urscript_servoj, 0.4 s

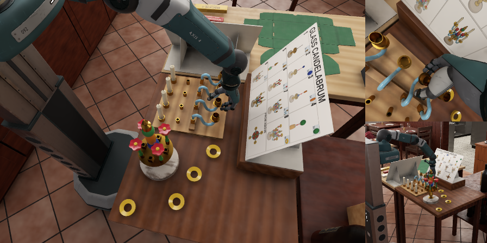R joints -12 98 37 45 12, 621 139 96, -60 0 -80, 80 0 -60, 54, tips 15 12 125, 24 81 125, 6 81 125. Torso joints 936. Base. Camera 626 -380 799, -15 50 -86, 98 21 -5
servoj([-0.2049, 1.7079, 0.6501, 0.7847, 0.2083])
rq_move(112)
set_thumb([0.015, 0.012, 0.125])
set_index([0.024, 0.081, 0.125])
set_middle([0.006, 0.081, 0.125])
set_torso([0.936])
set_base([0.000, 0.000, 0.0000])

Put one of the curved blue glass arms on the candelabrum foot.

servoj([-0.2049, 1.7064, 0.6528, 0.7831, 0.2084])
rq_move(146)
set_thumb([0.015, 0.019, 0.125])
set_index([0.024, 0.074, 0.125])
set_middle([0.006, 0.074, 0.125])
set_base([0.000, 0.000, -0.0001])
